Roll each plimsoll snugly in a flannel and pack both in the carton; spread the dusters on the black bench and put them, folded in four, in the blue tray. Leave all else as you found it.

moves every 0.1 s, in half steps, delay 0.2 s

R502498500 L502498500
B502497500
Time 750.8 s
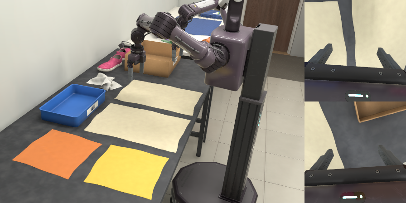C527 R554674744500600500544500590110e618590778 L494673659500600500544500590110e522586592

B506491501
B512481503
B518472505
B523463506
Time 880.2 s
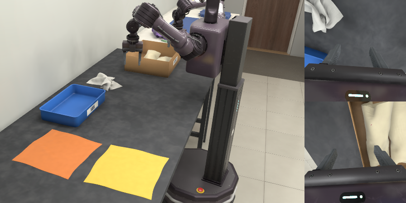C527 R551671780500600500409500541091e618595820 L486670690500600500600500503070e505584625

B488532532
B492522522
B496510511
hold
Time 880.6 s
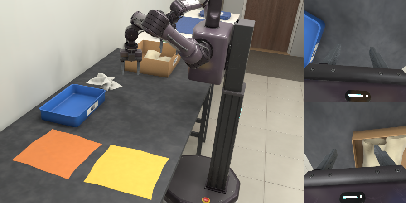C527 R540671755500600500404500530091e600595801 L486670658500600501599500515070e514584593

hold
hold
hold
hold
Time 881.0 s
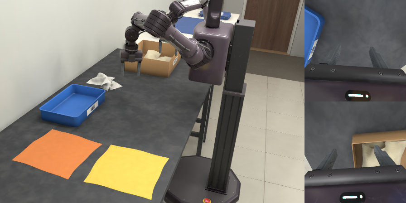C527 R540672754500600500404500529091e598595798 L487670657500600500599500516070e516584589

hold
hold
hold
R473500499500500500497 L497500517500494500497
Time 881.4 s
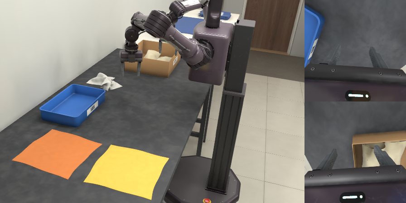C527 R540671754500600500404500528091e598595798 L487670656500600500599500516070e516584589

R442500495 L490500532500490500500
R417500492 L482504544500486500500
R402500490e420468465 L480508553500480500500
R400502491500502502483e419472459 L480510557500480500491
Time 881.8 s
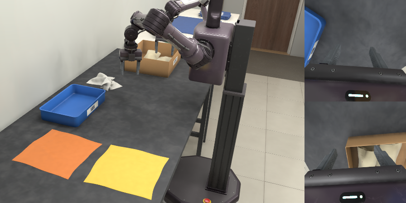C527 R531672753501600500404501528091e592592796 L485670661500600500598500521067e514584593

R404502490500502502478e421482458 L482510556500480500486
R409502491e425490458 L484512554502480502500
R413504490500500502492e428496455 L483514550502480502496
R416506488e430502454 L485516548500480500500
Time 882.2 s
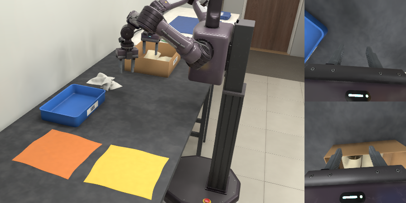C527 R509672751501600500404501529066e575586788 L480673674500600499593500537053e508584605

R418506489500500502493e434506454 L485518548500480500495
R424506488e438508453 L485520548500480500500
R428508487500502502492e440512453 L484522544502480500495
R435508488e444516452 L486522541502480502500
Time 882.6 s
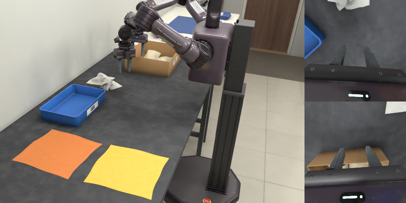C527 R490674749501600500404501529051e560586778 L476677685500600500586500551044e504586616

R438510485500500500492e448520451 L487524539500480502496
R442510485e449522449 L489524537500480500500
R449510487500500502500e456520453 L488522535500482500500
R470506492 L494514522500488502500e507496535
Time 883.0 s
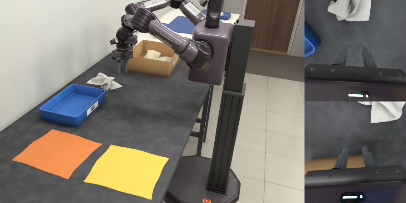C527 R475676747501600500405501530035e548589767 L473682694500600500577500563035e501590626

Le521470526
R506498499 Le529460523
Le529462525
Le530468527
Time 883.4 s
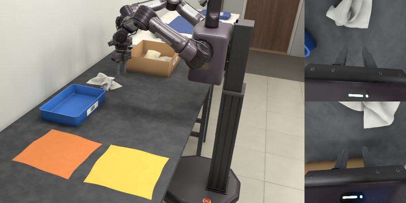C527 R469678745500600500405500530035e542591761 L471685698500600500572500569035e503589633

Le528472527
R489508494 L496508509e521486535
R467522488 L492520524e504510542
R454542484 L488534533e490532545
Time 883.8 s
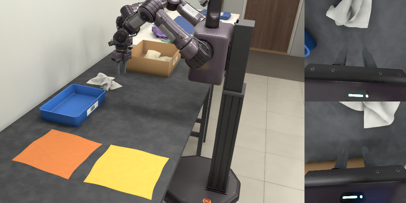C527 R469678745500600500405500530035e542591762 L471685699500600500573501569035e510581638

R451556481 L486542533500498500500e484542544
R457566480 L488546531e483544540
R464568482e461574455 L491546528502500500500e485544538
R475564486 L492542524
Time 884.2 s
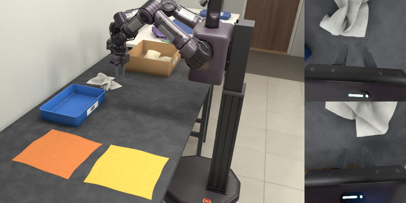C527 R459688742501600500405501530035e535599753 L468693706500600499572500569035e510585647

R484558489 L495540517
R491548494e483558475 L496536513
R497540496 L498532509
R502530498 L497526505
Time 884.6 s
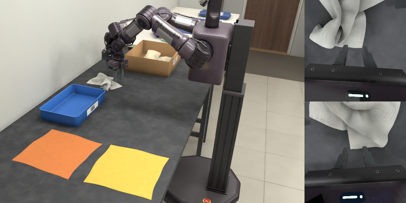C527 R453702739500600500405500530035e528612745 L466703711501600500572500569035e507593653

R504520497 L500518502
R504510499 L502508500e503508514
Le504504511
hold
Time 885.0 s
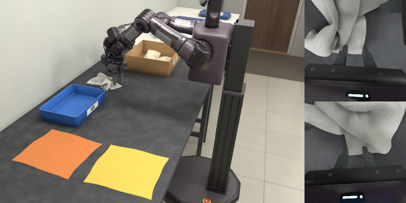C527 R452709739500600500405500530035e527619743 L466709712500600500572500569035e506598656

hold
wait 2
R506498499
R507498497
hold
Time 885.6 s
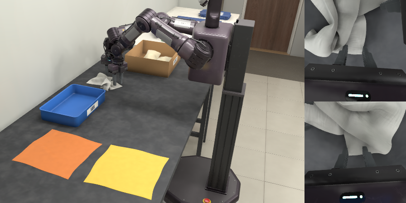C527 R452709739500600500405500530035e527620743 L466709712500600500572500569035e506597656

hold
hold
R504502499 L502502500
R504506499 L502506498
R504510499 L502512498
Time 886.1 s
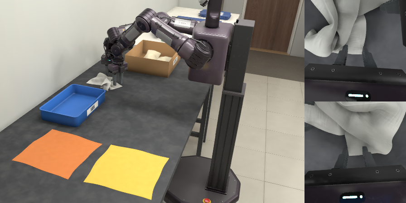C527 R452709739500600500405500530035e527619744 L466709712500600500572500569035e506597656

R502512500 L500512498
R502510500 L500510498e490522502
R504506499 L502506498e489520498
Le494516501
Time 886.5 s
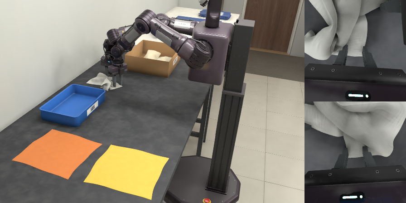C527 R452711739500600500405500530034e526621743 L465711712500600500572500569035e506599657

hold
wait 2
R504506501500502500490 L502506498500500500490
hold
L502504498
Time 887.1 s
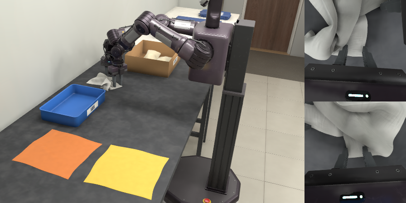C527 R452711739500600500405500530035e526622742 L465711712500600500572500569035e505601656

hold
R506506499500500500496 L502504498500500500497
hold
R506506499500500498490 L502504500500500500490
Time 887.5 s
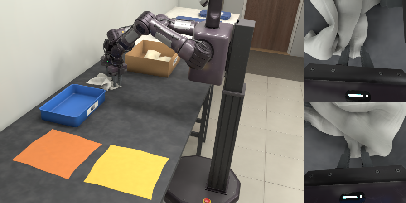C527 R451711739500600500405500531025e526622742 L465711712500600500572500569025e505601656

R504506499 L502504498
R502506500500498500493 L499504496500500500494e494512499
R500504500 L499504494e491514496
R500504500 L499504494e491516496
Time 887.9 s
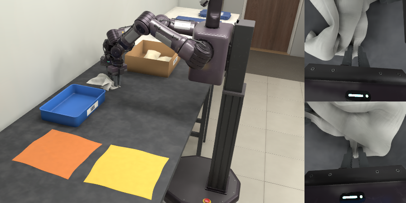C527 R451711739500600500405500531014e526623741 L465711711500600500572500570013e505601656

R500504500500500500495 L497504493500500500495e491516498
R498504500 L497504493e493514497
Le494514499
L499504496
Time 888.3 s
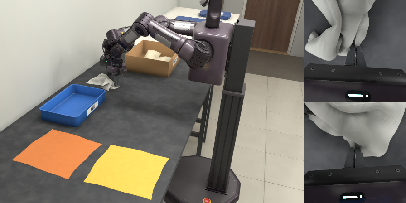C527 R450711739500600500405500530003e526623739 L464711711500600500572500570003e503602654

hold
hold
R504504499
hold
hold
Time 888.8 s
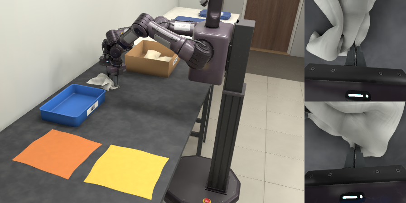C527 R450711739500600500405500530003e526624738 L464711710500600501572500570003e502603653

R506496501 L501494496498504500500e498508500
R508486500 L503484495498506500500e497504496
R510472498 L503472495500506500500e496498491
R514462497500502502500 L503464493500508500500e498492488
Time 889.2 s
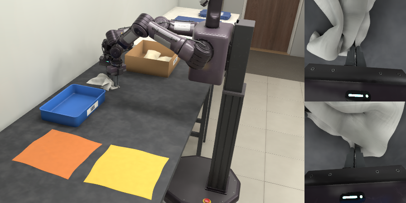C527 R450711739500600500405500530003e526624738 L464711710500600500573500569003e502603653

R518460499501502504500 L505460493500514500500e498492488
R518458499 L504458491500518502500e497490486
R518458499500500502500 L502458487500522502500e499488482
R522456496501500504500 L499456482501526504500e500484480
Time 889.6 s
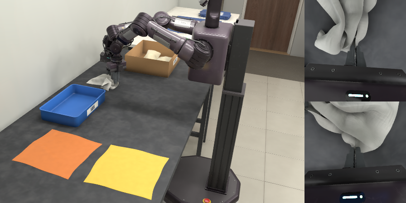C527 R450705739499600501405499530003e527617744 L464705709500600500576500565003e501601649

R526454497501500504500 L500454478499528504500e501482475
R530452496501500504500 L499452476499530504500e499486474
R529450494 L497452474501530504500e501484471
R529450494500500502500 L495450473501530504500e507476472
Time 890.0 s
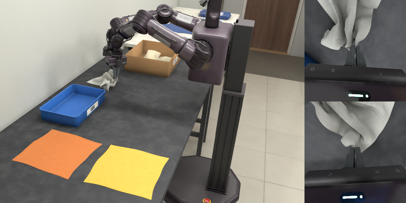C527 R455694739495600501405495530003e531608752 L463694705497600500588502547003e501596643

R529448494503500504500 L497448472499530504500
R527446495 L497446472499528504500
R527444495501500504500e520464510 L495444474499528504500
R525444491501500506500e525456505 L495442474499528506500
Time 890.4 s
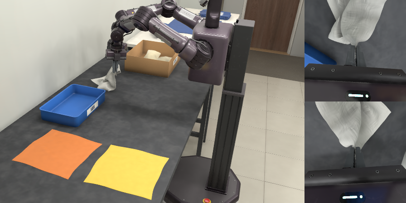C527 R461683738493600502405492530003e536600759 L462683700494600502597505526003e503590636

R525440491501500506500e525458501 L495440474499528506500e512480475
R525438493501500504500e525464501 L495438474497530507500
R523436493501500504500e527458495 L495436474497530507500
R525434493503500504500e529456490 L495434474499528506500
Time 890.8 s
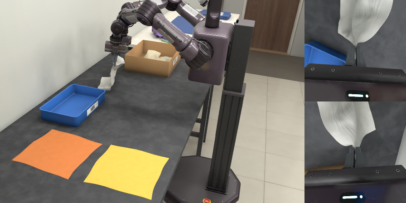C527 R466671736489599503405488530003e543591761 L461671694490600503599509504003e507583629

R527432493503500506500e529458490 L495432474500528508500
R525434491e532458488 L495434476497528507500
R519446494501500504500e524468487 L496446480497522505500
R512462498e515482491 L495462487499514504500
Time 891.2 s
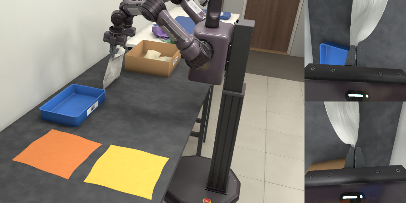C527 R471656735485599505406485530003e550581761 L459656689486599504597515482002e513575623

R506482499 L499482494
L500494498500502500500
hold
hold
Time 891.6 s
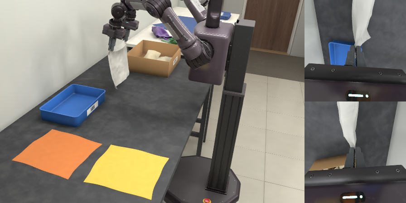C527 R473648734484599505406483530003e555575759 L458648686484598505594517471002e517571621

hold
hold
hold
L504500499
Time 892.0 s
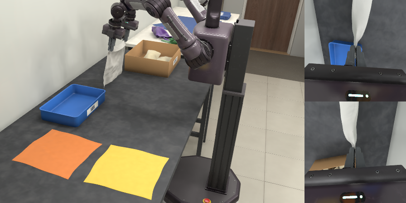C527 R473648734484599505406483530003e555575759 L458648686484599505594517470002e517571621

hold
hold
hold
hold
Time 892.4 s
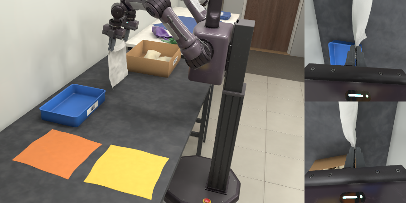C527 R473648734484599505406483530003e555575759 L458648686484599505594517470002e517571621

hold
hold
hold
hold
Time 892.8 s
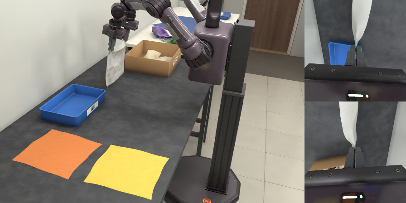C527 R473648734484599505406483530003e555575759 L458648686484599505594517470002e517571621

hold
hold
hold
R505508503 L504508497
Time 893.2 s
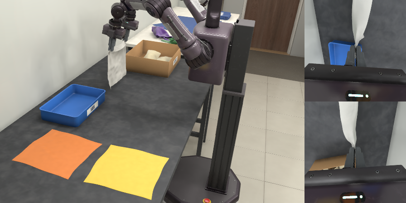C527 R473648734484599505406483530003e555575759 L458648686484599505594517470002e517571621

R507520505 L503520493
R511530504 L507530493e479522488
R515532501 L511532492e474528483
R524530497 L522530490
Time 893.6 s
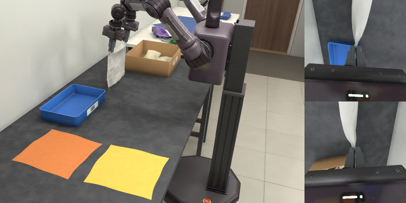C527 R474650734484599505406483530003e555576761 L458650685484599505594517470002e516572620

R535526491 L535526489
R542526488 L542526488
R546528487 L546526485
R544532487 L544530485
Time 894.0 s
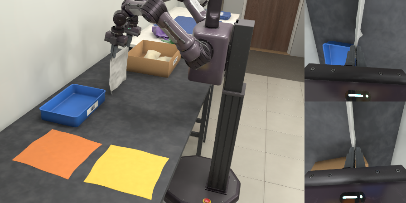C527 R478657734484599505406483530003e556578765 L462657683484599505594517470002e513576615

R542534488 L542534488
R542536486500500498500 L542538488500500498500
R544538485e502508512 L544540485
R544538487500500498500 L544538485500500498500
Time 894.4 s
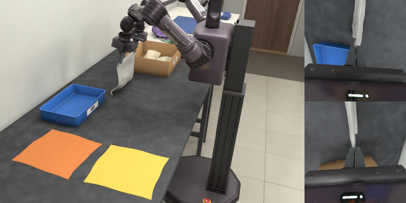C527 R488664731484599505406483530003e558581771 L472664680484598505594517470002e512578609

R544536487 L544536485e496508491
R544538487500500498500 L544538487500500498500
R544538487 L542538488
R542538488498500498500 L542540486497500496500
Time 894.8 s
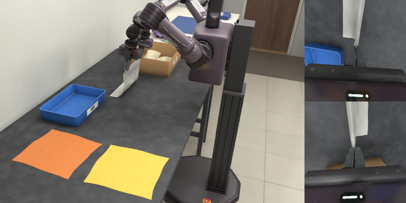C527 R497673728485599505406484530003e559583774 L481673677485599505594516470002e511581605

R542540486497500496500 L542538486
R542538488 L544538487500502498500
R544538487500500498500e492510502 L544538487500502498500
R542536488500500498500 L542536486499500496500
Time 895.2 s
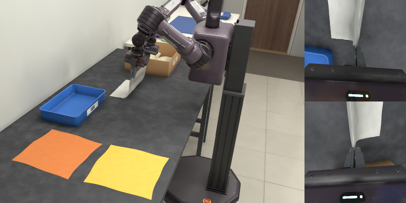C527 R506682725487599504406486530003e558586777 L490682674487599504594514470002e509584603

R542536488499500496500 L542536486e491510504
R542536488499500496500 L542536488499500496500e491510506
R542536488499500496500 L542536488e489514508
R544534487499500496500 L542534486497500496500e487516509
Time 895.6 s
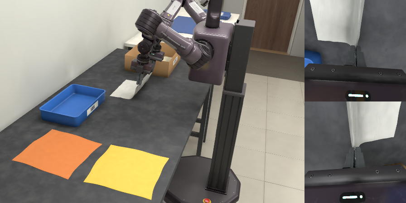C527 R514689722488599503405488530003e557589777 L498689672489599504595512470002e507586603

R542532486499500496500 L542532486499500496500e489514508
R540532488499500496500 L542532488499500496500
R539530489499500496500 L539530489499500496500
R539530489497500496500 L537528489497500494500
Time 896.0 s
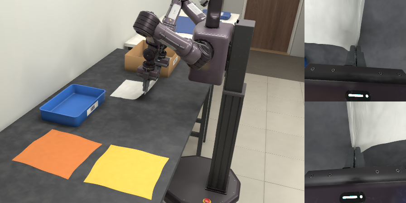C527 R524698719492600503405491530003e553592777 L508698669491600503595509470002e505589604

R537528489497500494500 L537528489497500494500
R535524489499500494500 L535526489499500494500e484528503
R531522492499500494500 L531522490499500494500e481538496
R527520493499500494500 L527518491499500494500e485532499
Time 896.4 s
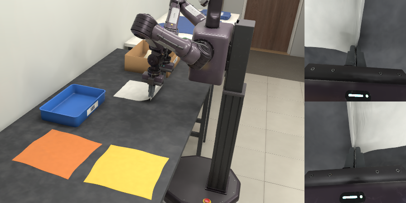C527 R532705717495600501405495530003e550596777 L516705666495600501595505470002e502593607

R521516494499500496500 L521516494
R515510495 L515510495499500496500
R510504498500500498500 L509508496
R506502499
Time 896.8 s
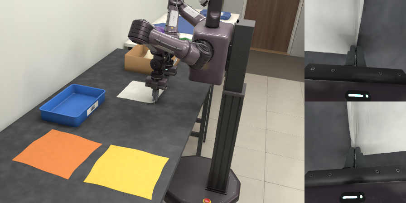C527 R538710715499600501405499530003e547599775 L521709664499600501595501470002e499599607

L502500500
hold
L502500500
hold
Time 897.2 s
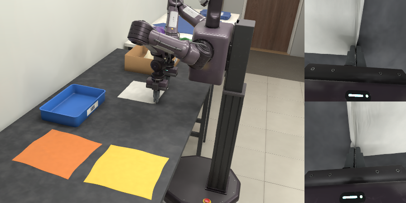C527 R539710715500600500405500530003e547600775 L522710664500600501595500470003e499600607

hold
R500500500
R498500500
hold
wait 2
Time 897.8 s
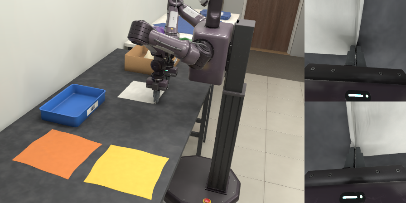C527 R538710715500600500405500530003e547600775 L522710664500600500595500470003e499600607

R508496498500500500518 L508498498498500500518
R516496497500500500538 L515496495498500500538
R521496494 L521496494
R521498494 L521498494
R515500495 L515500495
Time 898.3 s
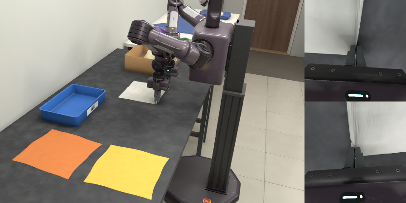C527 R540710714500600500405500531003e547600775 L524710663500600500595500470003e499599608

R508498498 L508498498
R502490500e506488501 L504490499
R500478500e513482504 L500478500
R498468500e518480509 L498468502e506500477
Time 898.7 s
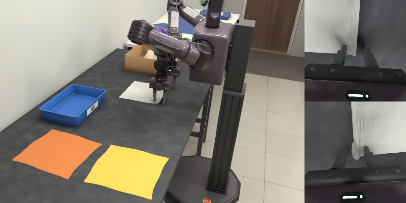C527 R543710713500600500405500530041e546600775 L527709662500600500595500470041e499599608

R496462501e522478510 L496462503e495534462
R493460503e525476512 L492460502e497536462
R486458503e525476512 L488460502
R477458507e525478514 L479458508
